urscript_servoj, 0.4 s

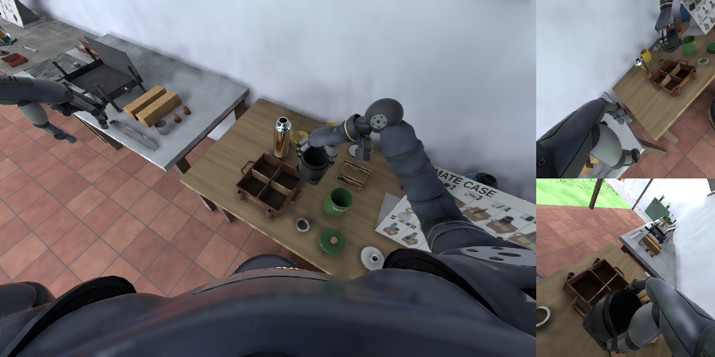R joints 22 40 -16 120 68 -88 -22, 445 -185 237, 1 0 -100, 45 89 0, 83, tips 15 -3 124, 24 95 125, 6 95 126, -10 43 56, -22 42 51. L joints 54 85 -36 104 110 -76 -31, 456 390 402, 1 0 -100, -64 77 0, 53, tips 15 -13 125, 24 -80 126, 7 -81 126, -10 -40 66, -22 -39 59. Torso joints 747. Base. Head -5 60. Camera 117 -6 704, 50 -4 -87, -9 -100 0
servoj([0.3829, 0.6998, -0.2821, 2.1013, 1.1849, -1.5290, -0.3901]) # right
rq_move(35) # right
set_thumb([0.015, -0.003, 0.124]) # right
set_index([0.024, 0.095, 0.125]) # right
set_middle([0.006, 0.095, 0.126]) # right
set_ring([-0.010, 0.043, 0.056]) # right
set_little([-0.022, 0.042, 0.051]) # right
servoj([0.9446, 1.4756, -0.6256, 1.8201, 1.9213, -1.3338, -0.5375]) # left
rq_move(115) # left
set_thumb([0.015, -0.013, 0.125]) # left
set_index([0.024, -0.080, 0.126]) # left
set_middle([0.007, -0.081, 0.126]) # left
set_ring([-0.010, -0.040, 0.066]) # left
set_little([-0.022, -0.039, 0.059]) # left
set_torso([0.747])
set_base([0.000, 0.000, 0.0000])
set_head([-0.0854, 1.0472])

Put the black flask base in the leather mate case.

servoj([0.6231, 0.4675, -0.4939, 1.8830, 1.0484, -1.5367, -0.3619]) # right
rq_move(74) # right
set_thumb([0.016, 0.029, 0.124]) # right
set_index([0.022, 0.076, 0.126]) # right
set_middle([0.006, 0.080, 0.125]) # right
servoj([0.9448, 1.4765, -0.6252, 1.8195, 1.9235, -1.3345, -0.5378]) # left
set_index([0.024, -0.081, 0.126]) # left
set_little([-0.022, -0.039, 0.060]) # left
set_base([0.000, 0.000, 0.0001])
